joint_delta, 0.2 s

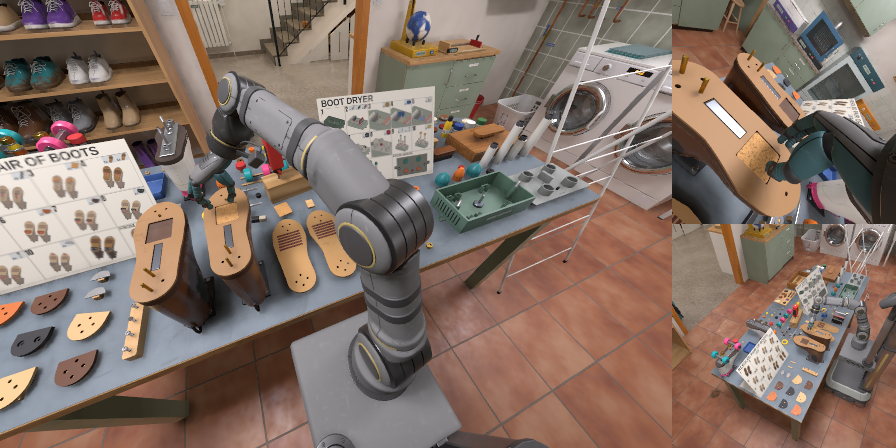R joints -8 12 12 76 32 78 -74, 430 230 214, 5 0 -100, 0 100 0, 32, tips 14 22 104, 18 65 106, 3 69 105. Torso joints 384. Base. Head -22 50. Camera 11 130 552, 60 -24 -77, -37 -93 0

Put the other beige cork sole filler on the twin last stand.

R497523500450498540535527t499481501i500510500m500506501 B500500500 E500500
